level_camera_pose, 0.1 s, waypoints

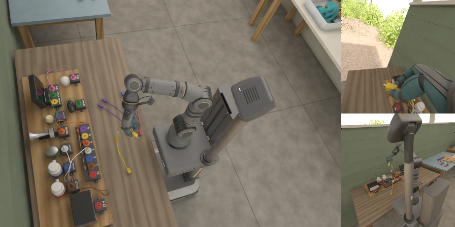R 32 1098 488, 32 93 -20, -51 -1 -86, 3, tips 13 28 104, 13 50 105, 5 38 53. Base. Camera 1556, 15 87 47, 98 -17 0
R508775372532593480449499414003t500500500i500500500m500500500 B500500500

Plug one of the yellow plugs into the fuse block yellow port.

R503784383522597491460500408000t502516494i503486495
